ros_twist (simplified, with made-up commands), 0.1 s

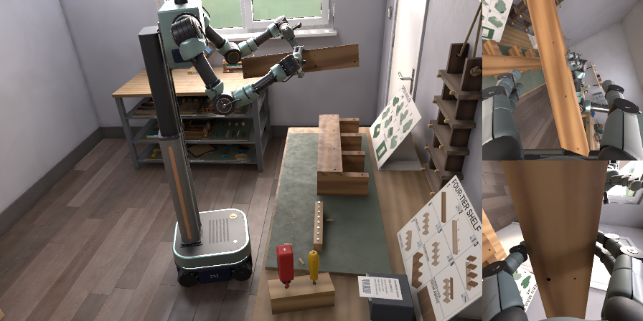R 572 -47 1255, 39 89 -22, -2 25 97, 93, tips 0 -58 145, 12 52 146, -12 52 146. L 565 116 1310, 7 -98 -17, -49 -19 85, 126, tips 0 72 146, 12 -71 147, -12 -71 146. Base. Camera 220 -1796 1784, 1 86 -51, 99 -7 -10

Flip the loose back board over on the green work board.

right_twist: {linear: {x: 0.023, y: 0.072, z: 0.127}, angular: {x: 0.20, y: -0.56, z: 0.45}}
right_gripper: {position: 0.078}
right_thumb: {thumb_x: 0.000, thumb_y: 0.000, thumb_z: 0.000}
right_index: {index_x: 0.000, index_y: 0.000, index_z: 0.000}
right_middle: {middle_x: 0.000, middle_y: 0.000, middle_z: 0.000}
left_twist: {linear: {x: -0.010, y: -0.041, z: -0.005}, angular: {x: -0.26, y: 0.28, z: -0.43}}
left_gripper: {position: 0.126}
left_thumb: {thumb_x: 0.000, thumb_y: 0.000, thumb_z: 0.000}
left_index: {index_x: 0.000, index_y: 0.000, index_z: 0.000}
left_middle: {middle_x: 0.000, middle_y: 0.000, middle_z: 0.000}
cmd_vel: {linear: {x: 0.000, y: 0.000}, angular: {z: 0.00}}
